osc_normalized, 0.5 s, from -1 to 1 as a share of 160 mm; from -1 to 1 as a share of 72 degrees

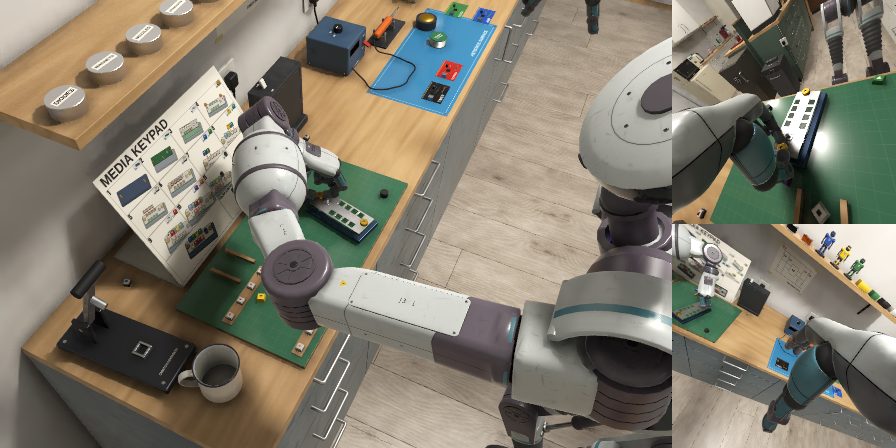R 327 -561 405, 0 0 -100, 100 -9 0, 119, tips 21 -14 152, 30 130 154, 6 130 155. L 709 -167 41, 0 0 -100, 85 52 0, 2, tips 25 -41 133, 27 -73 135, 9 -55 79. Camera 262 696 1097, 27 -58 -77, -90 -43 1

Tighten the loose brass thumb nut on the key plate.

[0.000, 0.000, 0.000, 0.000, 0.000, 0.000, -1.00, 0.000, 0.000, 0.000, 0.000, 0.000, 0.000, 0.000, 0.000, 0.000, 0.000, -0.004, 0.003, -0.004, 0.001, -0.001, 0.90, -0.003, 0.056, 0.016, -0.006, -0.041, 0.015, 0.000, 0.004, 0.000]
